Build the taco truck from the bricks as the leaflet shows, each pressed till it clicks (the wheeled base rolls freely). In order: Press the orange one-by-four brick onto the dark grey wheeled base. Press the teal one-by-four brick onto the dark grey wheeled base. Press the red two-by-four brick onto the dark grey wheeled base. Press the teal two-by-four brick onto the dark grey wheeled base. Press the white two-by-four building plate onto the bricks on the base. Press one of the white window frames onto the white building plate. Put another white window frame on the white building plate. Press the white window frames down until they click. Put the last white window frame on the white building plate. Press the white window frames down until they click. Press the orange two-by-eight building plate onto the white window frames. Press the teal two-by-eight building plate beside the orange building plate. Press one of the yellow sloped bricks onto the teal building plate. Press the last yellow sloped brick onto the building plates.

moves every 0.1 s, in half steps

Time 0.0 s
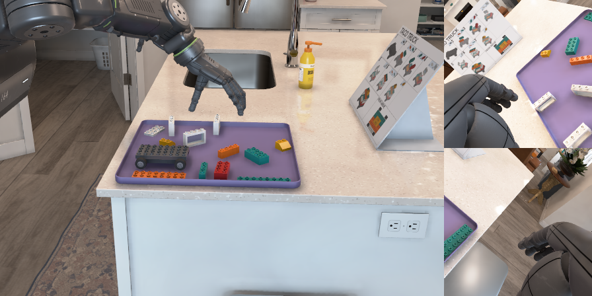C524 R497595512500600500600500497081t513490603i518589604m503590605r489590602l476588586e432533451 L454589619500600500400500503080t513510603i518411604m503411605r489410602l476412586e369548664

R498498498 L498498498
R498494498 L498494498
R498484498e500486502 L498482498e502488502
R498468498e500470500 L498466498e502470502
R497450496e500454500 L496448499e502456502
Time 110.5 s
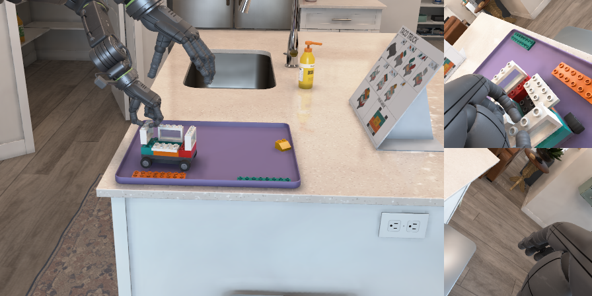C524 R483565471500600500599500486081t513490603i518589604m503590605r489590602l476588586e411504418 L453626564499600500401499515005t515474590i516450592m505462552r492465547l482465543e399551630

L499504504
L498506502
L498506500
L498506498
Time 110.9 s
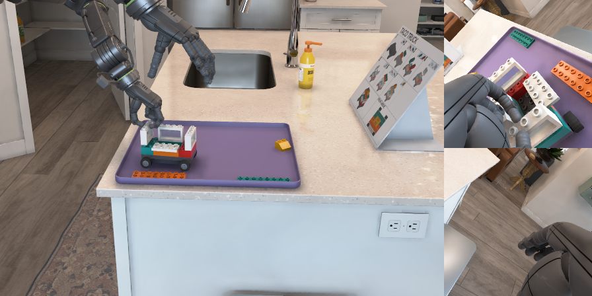C524 R483565471500600500599500486081t513490603i518589604m503590605r489590602l476588586e411504418 L454627565497600498401497514005t515474590i516450592m505462552r492465547l482465543e399551631

L498504498
L498504498
hold
hold
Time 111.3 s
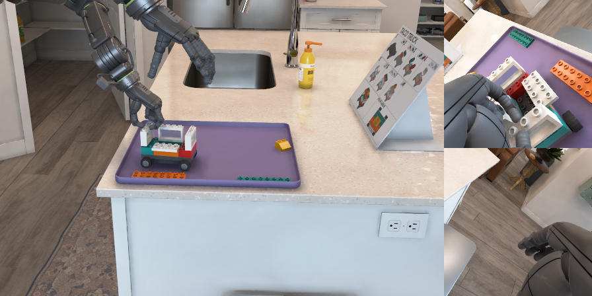C524 R483565471500600500599500486081t513490603i518589604m503590605r489590602l476588586e411504418 L454628565497600498401497514005t515474590i516450592m505462552r492465547l482465543e399551630

hold
hold
L498500498
L498498498t500495498i500506497r500499500
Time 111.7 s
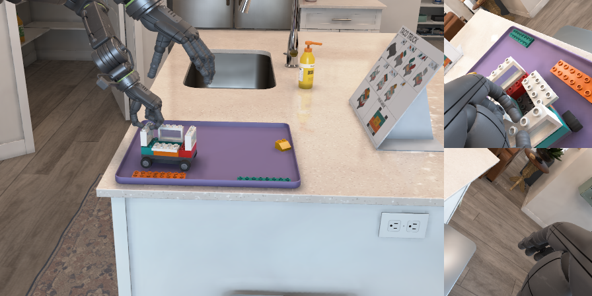C524 R483565471500600500599500486081t513490603i518589604m503590605r489590602l476588586e411504418 L454628565497600498401497514005t515474590i516450592m505462552r492465547l482465543e399551630

Lt500498499i500502499
Lt500501500i500499500r500501500
Lt500502500r500501500
Lt500503500i500498500
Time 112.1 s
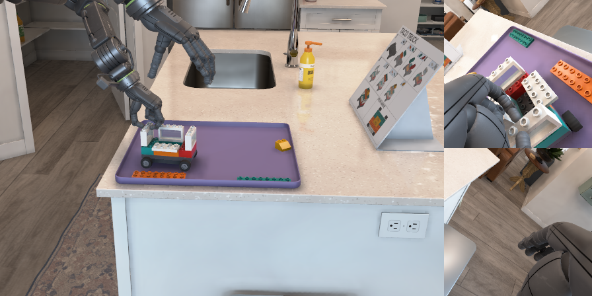C524 R483565471500600500599500486081t513490603i518589604m503590605r489590602l476588586e411504418 L454628565497600498401497514006t515475590i516449592m505462552r492465547l482465543e399551630

Lt500503500i500497500
Lt500503500i500497500
Lt500501500i500496500m500501504r500501503l500500501
L498496498t500499500i499497499m500502506l500502505
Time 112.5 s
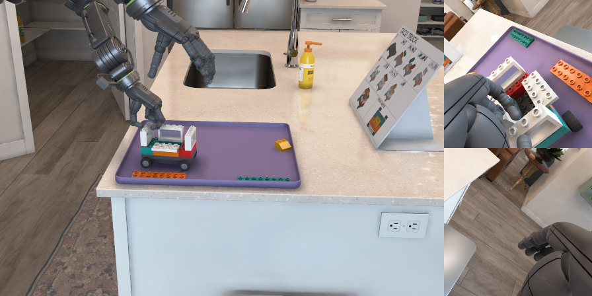C524 R483565471500600500599500486081t513490603i518589604m503590605r489590602l476588586e411504418 L454628565497600498401497514011t515478590i516446592m505462552r492465547l482465543e399551630

L498484498m500501507r500501506l500501503
L498472500500498500500t500502501i499496500m500500505
L505472503500488500500t499508501i499491500m500499504l500500501
L513480506502476498500t499508501i499492500r500500503l501501503
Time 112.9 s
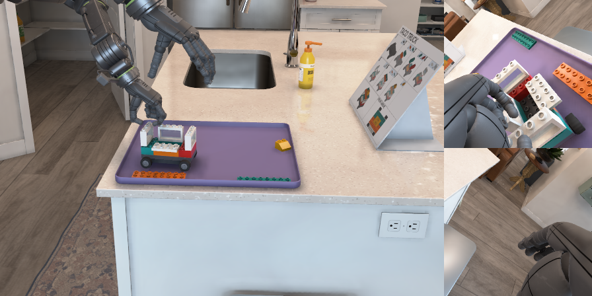C524 R483565471500600500599500486081t513490603i518589604m503590605r489590602l476588586e411504418 L454625565497600498401497513015t514480591i514441592m505464560r492467553l481466547e399550631

L519490507504468497500t499506500m500500502
L522494509504464497500
L524498509504462497500l500500501
L522498509504464497500
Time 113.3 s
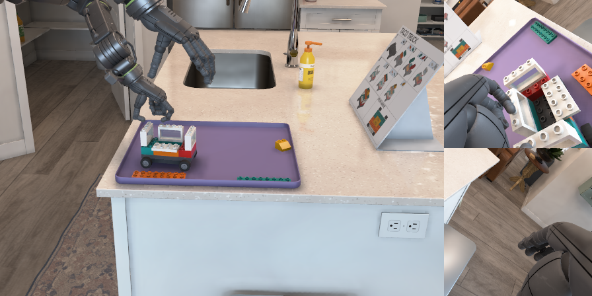C524 R483565471500600500599500486081t513490603i518589604m503590605r489590602l476588586e411504418 L457623567498600499400498494024t513486591i514436591m505464562r492467556l482467549e402552629

L515498506502474498500
hold
hold
hold
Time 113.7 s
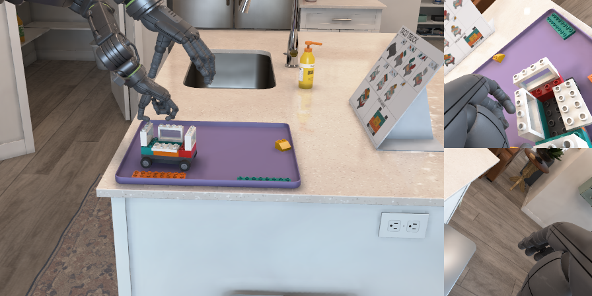C524 R483565471500600500599500486081t513490603i518589604m503590605r489590602l476588586e411504418 L460623568499600500401499483024t513486591i514436591m505464562r492467556l482467550e404554628

hold
L498506498499500508500
L497512496498500512500
L497518496
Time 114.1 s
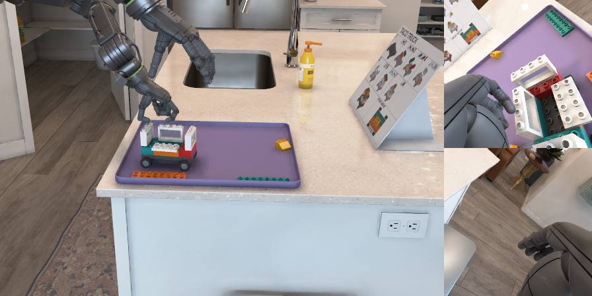C524 R483565471500600500599500486081t513490603i518589604m503590605r489590602l476588586e411504418 L460625568495600499402495483024t513486591i514436591m505464562r492467556l482467550e404554627

L497518496501500504500
L498516498502500498500
L496516499503500493500
L496518499501500492500
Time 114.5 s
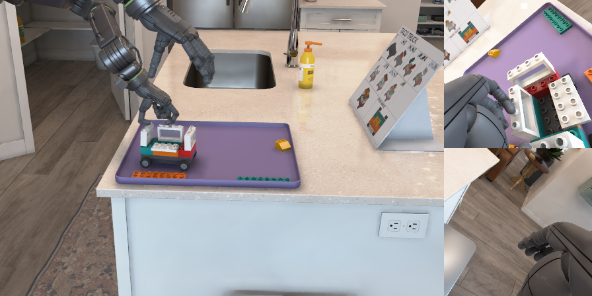C524 R482565471500600500599500486081t513490603i518589604m503590605r489590602l476588586e411504418 L460626567496600500402496483022t513485590i514437590m505464562r492467556l482467550e405555627

L496522499501500492500
L498526498501500492500i499498502
L498528500503500491500e507510493
hold
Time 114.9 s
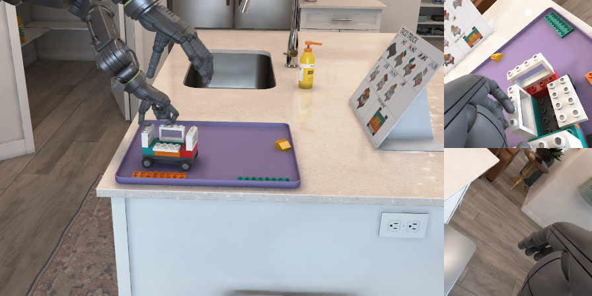C524 R482565471500600500599500486081t513490603i518589604m503590605r489590602l476588586e411504418 L460627567501600500401501483022t512484589i513435590m505464562r492467556l482467550e405555627

Lt502503502i499499503
L497516505500500502500
L497504505499500504500t503504503
L497494505t503504503
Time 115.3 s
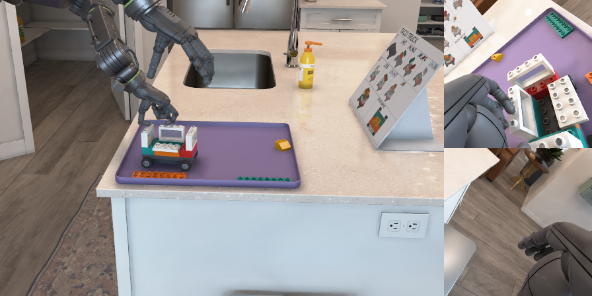C524 R482566471500600500599500486081t513490603i518589604m503590605r489590602l476588586e411504418 L460626567500600500401501483022t512485590i514437591m505464562r492467556l482467550e405555627

L497486505501500504500t503504503
L496484503
hold
Lt499499499
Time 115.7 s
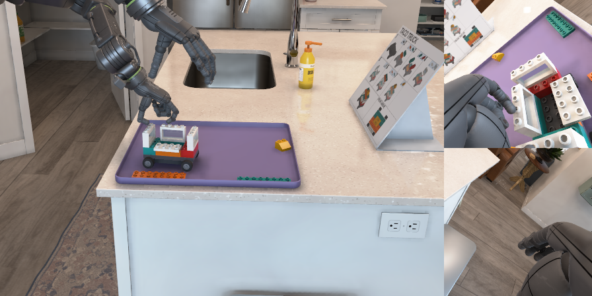C524 R483565471500600500599500486081t513490603i518589604m503590605r489590602l476588586e411504418 L460625568499600500401499483027t515488593i513434593m505464562r492467556l482467550e404554627

Lt498498498i500501498
hold
hold
L498500498
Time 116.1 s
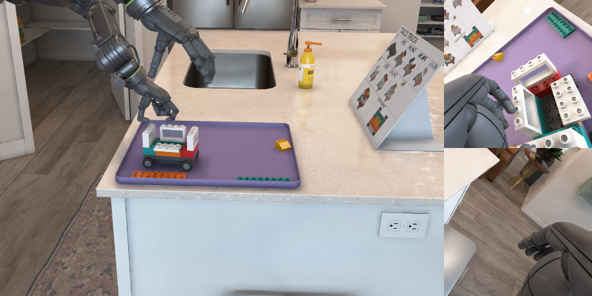C524 R483565471500600500599500486081t513490603i518589604m503590605r489590602l476588586e411504418 L460624567499600501401499483024t513487591i513435591m505464562r492467556l482467550e404554627

Lt500499500
L496496499
L498488498
L498472498
L498452498
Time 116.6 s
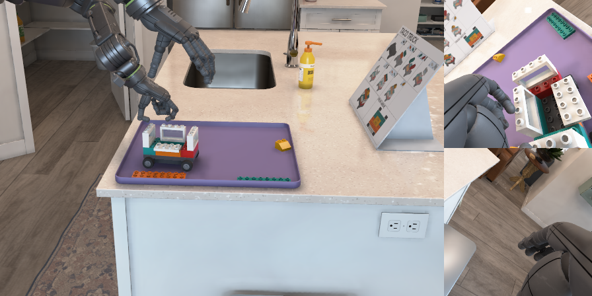C524 R483565471500600500599500486081t513490603i518589604m503590605r489590602l476588586e411504418 L460623567499600500401499483023t513486591i513435591m505464562r492467556l482467550e404553627

L498436498
L498428498
L498436498
L498458498
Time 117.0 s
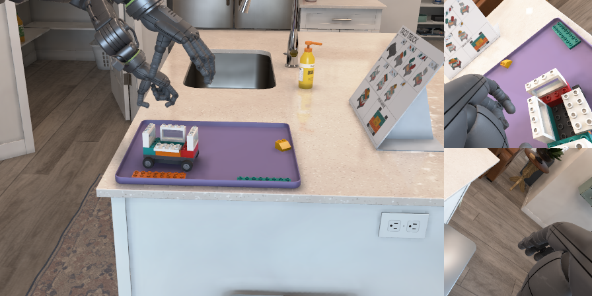C524 R483565471500600500599500486081t513490603i518589604m503590605r489590602l476588586e411504418 L460613567499600500401499483023t513486591i513435591m505464562r492467556l482467550e403550629

L498478498
hold
hold
hold
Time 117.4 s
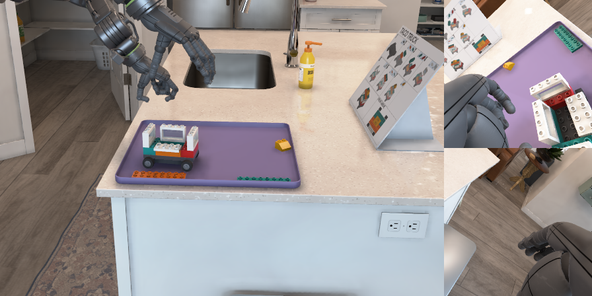C524 R483565471500600500599500486081t513490603i518589604m503590605r489590602l476588586e411504418 L460610567499600501401499483023t513486591i513435591m505464562r492467556l482467550e403549629

hold
B499503493
B497510480
B495517465
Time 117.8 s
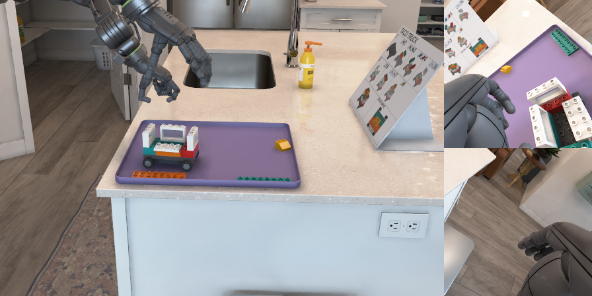C524 R481566468500600500598500482081t513490603i518589604m503590605r489590602l476588586e408504418 L461610565499600501401499487023t513486591i513435591m505464562r492467556l482467550e405549630

B493523452
B492527442
B492531434
B491534428
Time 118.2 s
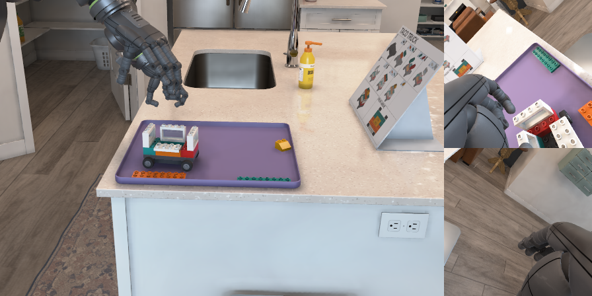C524 R469565457500600500593500464081t513490603i518589604m503590605r489590602l476588586e390504420 L468610556499600501400499505023t513486591i513435591m505464562r492467556l482467550e423549629

B491536426
B491535427
B492533431
B492529437
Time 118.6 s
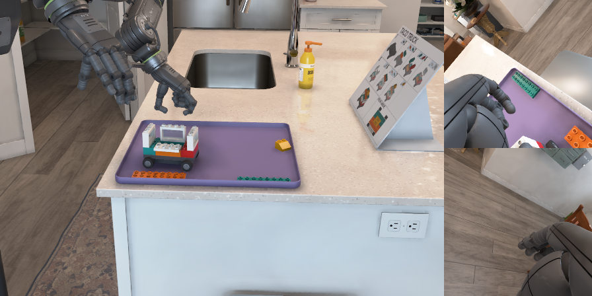C524 R454565447500600500584500445081t513490603i518589604m503590605r489590602l476588586e368504428 L473610544499600501403499526023t513486591i513435591m505464562r492467556l482467550e445549625

B493525446
B494520458
B496513472
B498506486
